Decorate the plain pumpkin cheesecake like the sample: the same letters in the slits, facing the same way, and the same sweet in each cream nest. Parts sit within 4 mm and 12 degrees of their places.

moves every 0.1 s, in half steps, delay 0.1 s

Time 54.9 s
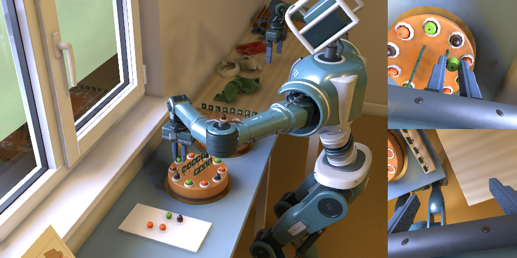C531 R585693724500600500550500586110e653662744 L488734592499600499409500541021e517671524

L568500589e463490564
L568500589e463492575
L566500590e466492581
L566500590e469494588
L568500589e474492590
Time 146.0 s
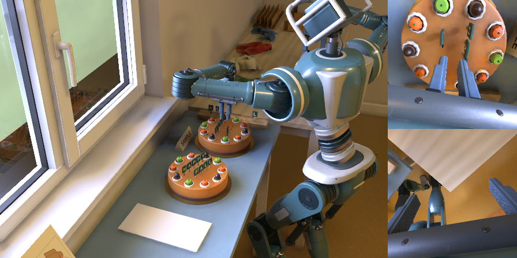C531 R630693736500600500579500562110e701662728 L529736671500600500415500553018e492667608

L483494572500556500500
L483498572501556501500
L483500575501558501500
L483500572501558501500
L483500572501556501500
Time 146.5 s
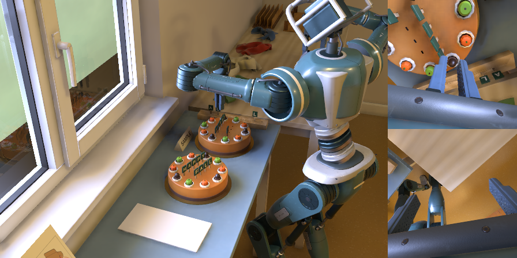C531 R630693736500600500579500562110e701662728 L524735689500600500449501586018e495668620

L483500572501556501500
L483500572500558500500
L483504572500558500500
L483510572501556501500
L484522568501556501500
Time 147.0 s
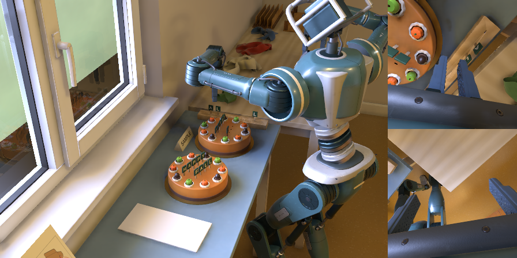C531 R630693736500600500579500562110e701662728 L520736708501600499500501600018e502670635

L486536561501554501500
L488544545501540501500
L492540524503520500500
L497528508
hold
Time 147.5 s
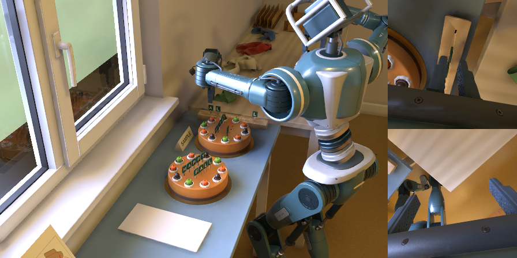C531 R630693736500600500579500562110e701662728 L517745720501600500533500594018e510677646

hold
hold
L499502499
L499516499
L499532499
L500536497
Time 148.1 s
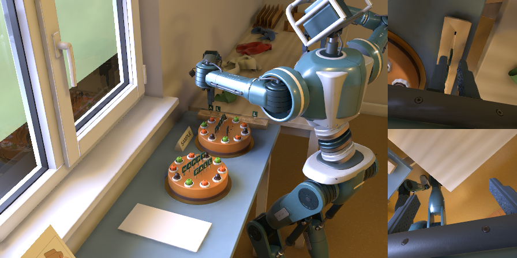C531 R630693736500600500579500562110e701662728 L516747720500600500533500594018e511679646

L501530499
L500516500
L500504500500500500482
hold
L500500500
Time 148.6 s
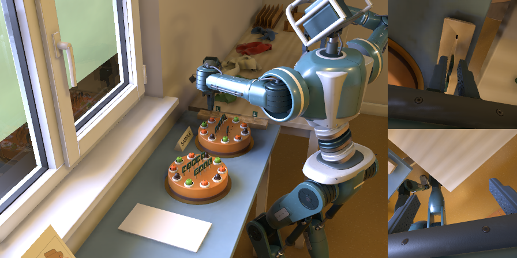C531 R630693736500600500579500562110e701662728 L517753720500600500533500594014e511682647

hold
L500498500
L500484500
L500466500
L500444500500494500500
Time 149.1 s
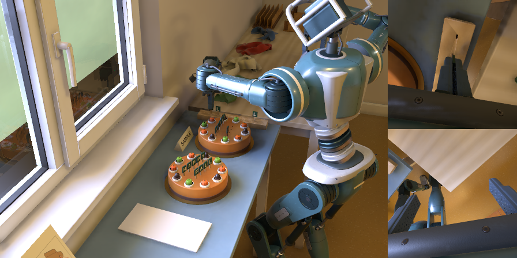C531 R630693736500600500579500562110e701662728 L517752720500600500533500594003e511681647

L502426496500484500500
L505414485499466501500e486446483
L509412472499450499500
L514420454499442499500
L518434435499440499500
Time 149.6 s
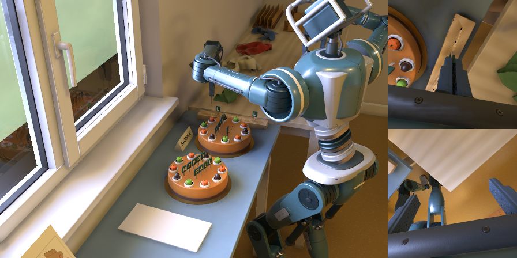C531 R630693736500600500579500562110e701662728 L518732717500600500510500599003e507670643

L524456418499440499500
L529476409499440499500
L530490404499440499500
L529498406499442499500
L530502404499440499500
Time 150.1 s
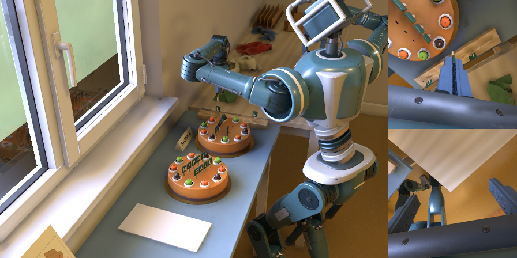C531 R630693736500600500579500562110e701662728 L524721695500600501456500590003e498662625

L530506404499440499500e480488433
L529518409499440499500
L527534416499442499500
L521558435499446499500
L514572456499452499500
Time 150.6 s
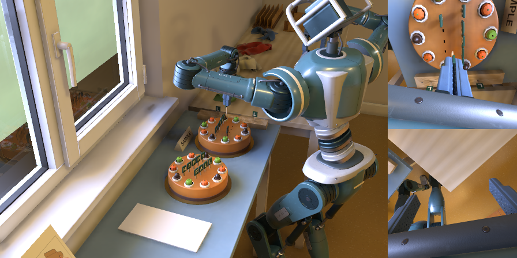C531 R630693736500600500579500562110e701662728 L532725670500600501416500554003e492661608

L506564480500470500500
L502548493
L500524500500498500500
L500508500
hold
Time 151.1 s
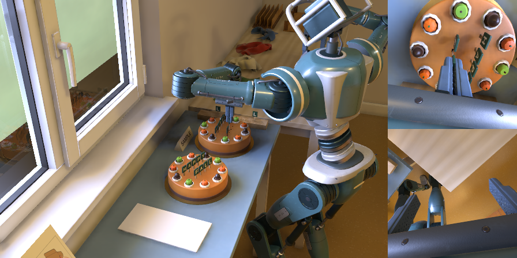C531 R630693736500600500579500562110e701662728 L534739664500600500405500532003e491668605

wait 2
L500502500
L500506500
L500510500
L500510500
L500512500
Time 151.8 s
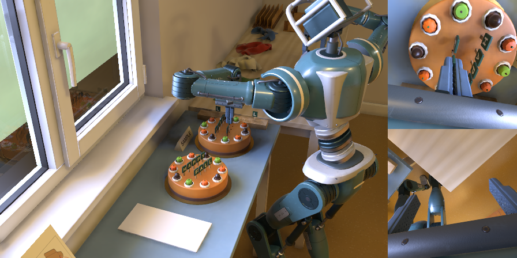C531 R630693736500600500579500562110e701662728 L534740664500600500405500532003e491668605

L500512500
L500512500
L500510500
L500510500
L500512500
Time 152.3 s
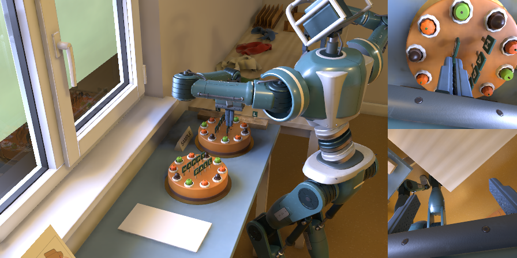C531 R630693736500600500579500562110e701662728 L534743664500600500405500533003e491670606

L500512500
L500512500
L500508500
L500504500
hold
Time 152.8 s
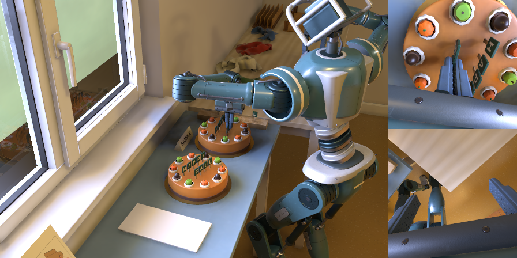C531 R630693736500600500579500562110e701662728 L534746664500600500405500533003e491671606

hold
hold
L500502500500500500512
hold
hold
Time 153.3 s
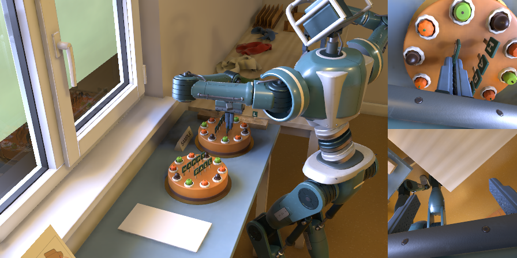C531 R630693736500600500579500562110e701662728 L534746664500600500405500533003e491671606

hold
L499496501
L498482504e501484501
L498466513500502500500
L495458532500512500500
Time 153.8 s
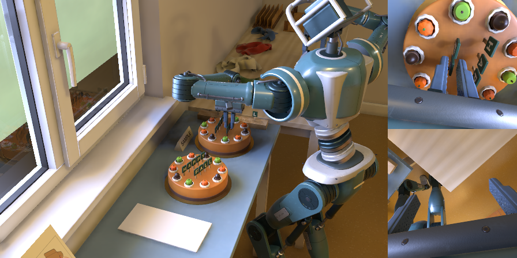C531 R630693736500600500579500562110e701662728 L534745665500600500405500532015e491670606

L490458551500526500503
L492470558500540500500
L490480559500550500500
L489490561501556501500
L490496562501558501500
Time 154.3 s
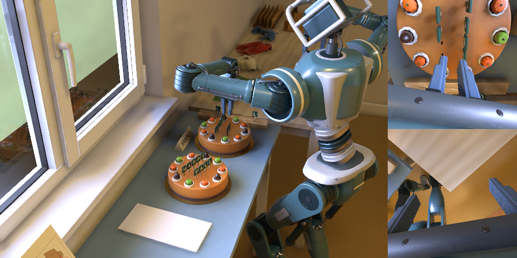C531 R630693736500600500579500562110e701662729 L532736677500600500418500557018e493666615

L490498562500556500500
L489498561500556500500e517496544
L489500561501556501500e520500547
L489500561501558501500e520506544
L489504561500556500500e522512543
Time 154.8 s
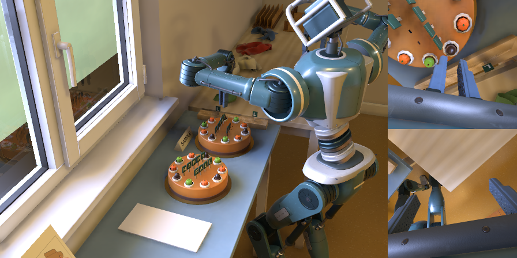C531 R630693736500600500579500562110e701662728 L529735694500600500458500591018e498667627

L489506561501556501500e526510547
L492510561501558501500
L492516558501556501500
L490528554500556500500
L492536544500550500500
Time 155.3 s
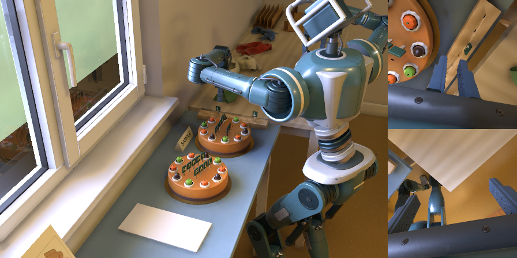C531 R630693736500600500579500562110e701662728 L526738710500600500509500600018e505670640

L494538528503530500500
L497534514503512500500
L498520504
hold
hold
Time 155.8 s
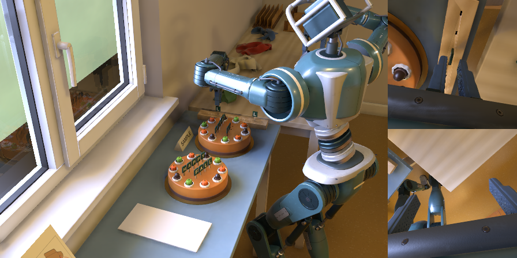C531 R630693736500600500579500562110e701662728 L524746717500600500534500594018e509676645

L500502500
L500516500
L501532499
L501534499
L500528500
hold
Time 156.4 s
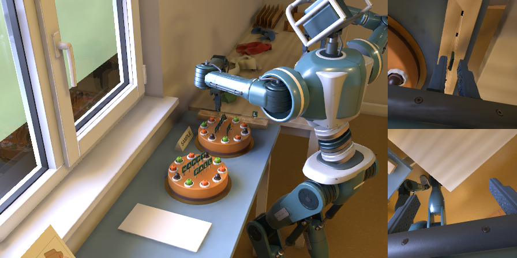C531 R630693736500600500579500562110e701662728 L525752717500600500533500594018e510679646

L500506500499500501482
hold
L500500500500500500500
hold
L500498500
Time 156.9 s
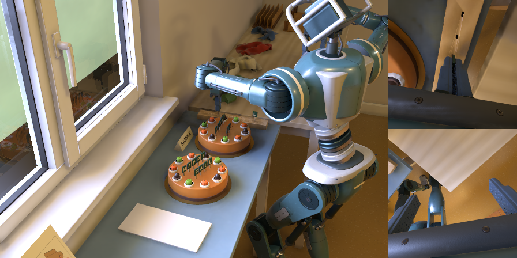C531 R630693736500600500579500562110e701662728 L525753717500600500533500594003e510680646

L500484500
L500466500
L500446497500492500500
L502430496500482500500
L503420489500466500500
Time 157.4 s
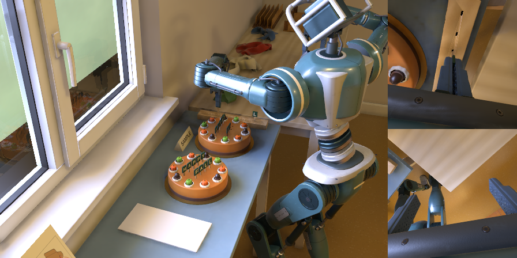C531 R630693736500600500579500562110e701662728 L525747717500600500531500595003e509676645

L505420479499450499500
L508426465499442499500
L512434452499442499500
L514450437500442500500e471460450
L519466424500442500500e470464443
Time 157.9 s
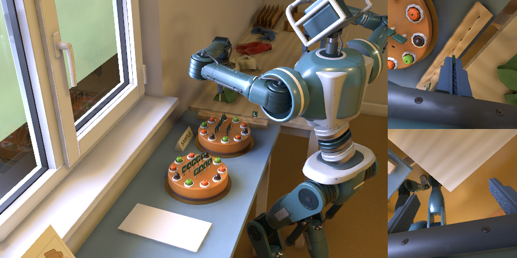C531 R630693736500600500579500562110e701662728 L526727709500600500488500599003e504665638

L520484420499442499500
L522494418499440499500
L520502417499442499500
L520506417499442499500
L519520421499442499500
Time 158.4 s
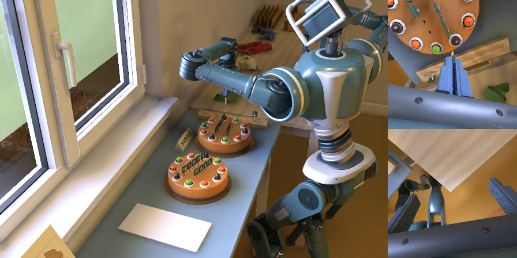C531 R630693736500600500579500562110e701662728 L532722688500600501438499579003e497659622

L517536431499442499500
L514556448499444499500
L509568466499452499500
L505564482500470500500e499522501
L500546494500488500500
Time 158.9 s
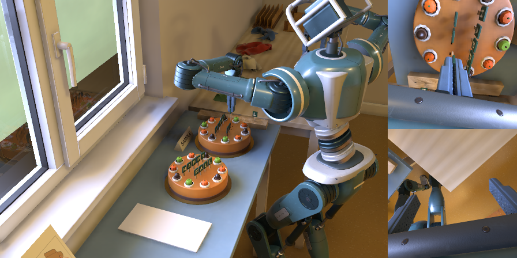C531 R630693736500600500579500562110e701662728 L536733672500600500408500538003e493664612

L500524500
hold
L500500500
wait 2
L500502500
L500506500
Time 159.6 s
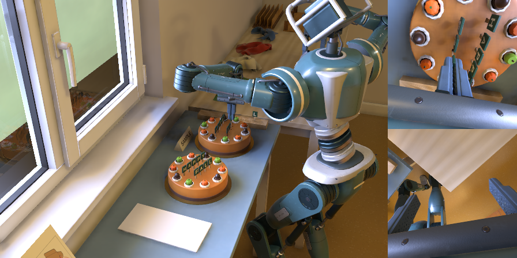C531 R630693736500600500579500562110e701662728 L536739671500600500406500533003e493666613

L500508500
L499510501
L499512501
L500512500
L500510500
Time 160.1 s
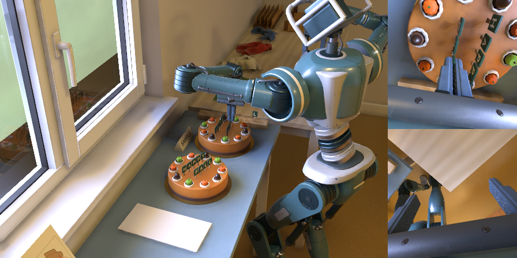C531 R630693736500600500579500562110e701662728 L536741671500600500406500533003e493667613

L500512500
L500512500
L500512500
L500510500
L500510500
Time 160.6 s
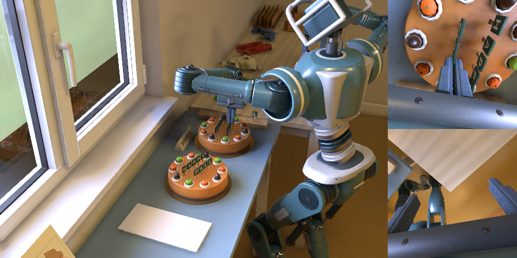C531 R630693736500600500579500562110e701662728 L536745671500600500406500533003e493668614

L500508500
hold
hold
L500500500500500500512
hold
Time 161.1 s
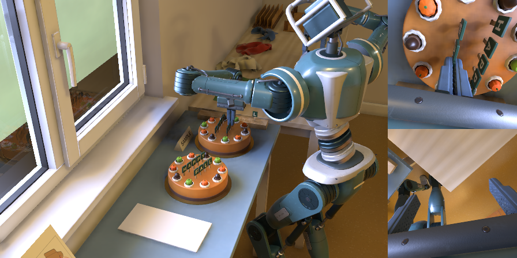C531 R630693736500600500579500562110e701662728 L536746671500600500406500533003e493669614

hold
hold
hold
L501490501
L504476504
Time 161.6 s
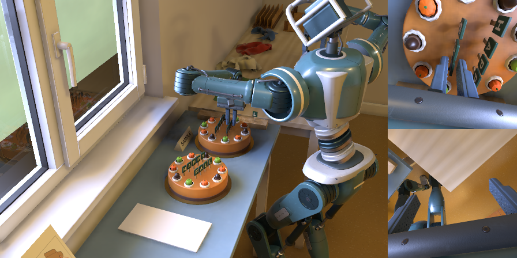C531 R630693736500600500579500562110e701662728 L536746671500600500406500533015e493669614

L512464513500506500500
L525460526500518500503
L532464536500532500500
L533476538500546500500
L533488535500552500500e520488547
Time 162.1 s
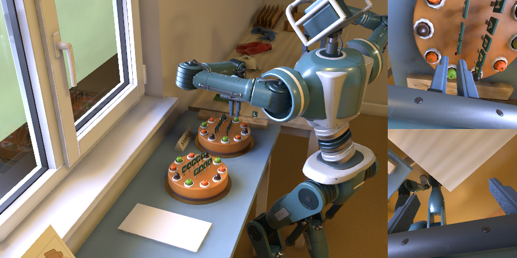C531 R630693736500600500579500562110e701662728 L541738676500600500411500545015e495665620

L533492535500554500500
L533494538501556501500
L533498538500556500500
L535500536500556500500
L535502536500556500500
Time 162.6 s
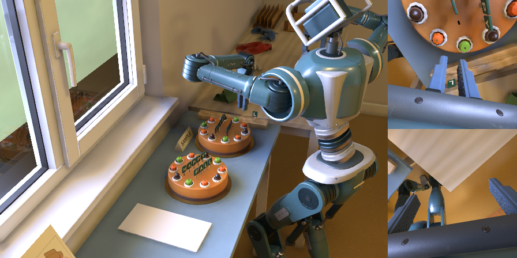C531 R630693736500600500579500562110e701662728 L550735687500600500449500586018e502665634

L532504536500556500500
L532506536500556500500
L533510535501556499500
L533514535503554500500
L529522533501554501500
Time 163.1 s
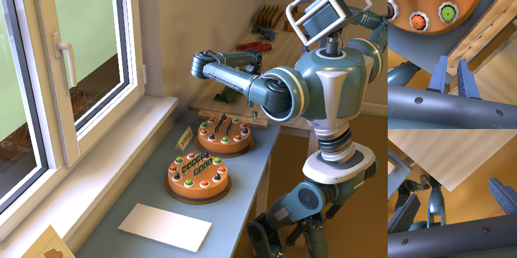C531 R630693736500600500579500562110e701662728 L558737696500600499493501600018e508667643

L526530530500554500500
L519534520500542500500
L511536512500522500500
L503526506
L501512501501502499500
